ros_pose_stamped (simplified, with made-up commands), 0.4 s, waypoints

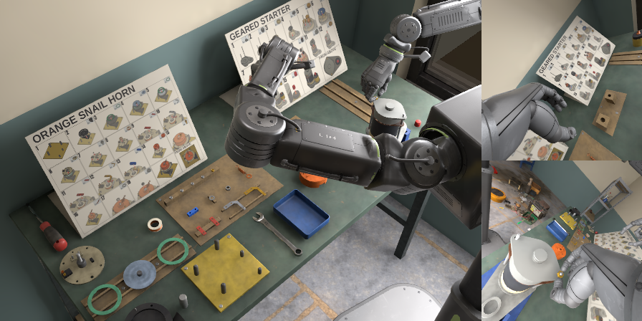R 440 -52 182, 1 -3 -100, -24 97 -3, 7, tips 15 26 90, 15 53 91, 5 36 62, -8 33 55, -18 33 50. L 533 237 272, 0 0 -100, -97 26 0, 37, tips 13 -14 105, 20 -64 105, 6 -64 106, -8 -34 55, -18 -32 50. Base. Camera -352 811 1164, 59 -32 -74, -49 -87 -1
right_pose: {position: {x: 0.4402, y: -0.0515, z: 0.1820}, orientation: {x: -0.119, y: 0.993, z: -0.016, w: 0.002}}
right_gripper: {position: 0.0065}
right_thumb: {thumb_x: 0.0149, thumb_y: 0.0256, thumb_z: 0.0902}
right_index: {index_x: 0.0148, index_y: 0.0530, index_z: 0.0911}
right_middle: {middle_x: 0.0055, middle_y: 0.0363, middle_z: 0.0622}
right_ring: {ring_x: -0.0084, ring_y: 0.0334, ring_z: 0.0554}
right_little: {little_x: -0.0181, little_y: 0.0328, little_z: 0.0497}
left_pose: {position: {x: 0.5326, y: 0.2372, z: 0.2719}, orientation: {x: 0.609, y: -0.793, z: 0.000, w: 0.000}}
left_gripper: {position: 0.0366}
left_thumb: {thumb_x: 0.0129, thumb_y: -0.0144, thumb_z: 0.1046}
left_index: {index_x: 0.0196, index_y: -0.0637, index_z: 0.1054}
left_middle: {middle_x: 0.0056, middle_y: -0.0636, middle_z: 0.1056}
left_ring: {ring_x: -0.0082, ring_y: -0.0338, ring_z: 0.0554}
left_little: {little_x: -0.0182, little_y: -0.0324, little_z: 0.0500}
base: {forward: 0.0000, left: 0.0000, turn_left: 0.000}

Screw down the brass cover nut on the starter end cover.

right_pose: {position: {x: 0.4381, y: -0.0487, z: 0.1826}, orientation: {x: -0.258, y: 0.966, z: -0.009, w: 0.001}}
right_gripper: {position: 0.0038}
right_thumb: {thumb_x: 0.0148, thumb_y: 0.0262, thumb_z: 0.0900}
right_index: {index_x: 0.0153, index_y: 0.0512, index_z: 0.0910}
right_middle: {middle_x: 0.0055, middle_y: 0.0365, middle_z: 0.0618}
right_ring: {ring_x: -0.0084, ring_y: 0.0338, ring_z: 0.0551}
right_little: {little_x: -0.0179, little_y: 0.0329, little_z: 0.0498}
left_pose: {position: {x: 0.5326, y: 0.2385, z: 0.2715}, orientation: {x: 0.609, y: -0.793, z: 0.000, w: 0.001}}
left_gripper: {position: 0.0365}
left_thumb: {thumb_x: 0.0136, thumb_y: -0.0145, thumb_z: 0.1046}
left_index: {index_x: 0.0195, index_y: -0.0636, index_z: 0.1054}
left_middle: {middle_x: 0.0056, middle_y: -0.0637, middle_z: 0.1055}
left_ring: {ring_x: -0.0082, ring_y: -0.0339, ring_z: 0.0549}
left_little: {little_x: -0.0178, little_y: -0.0324, little_z: 0.0494}
base: {forward: -0.0001, left: 0.0000, turn_left: 0.000}
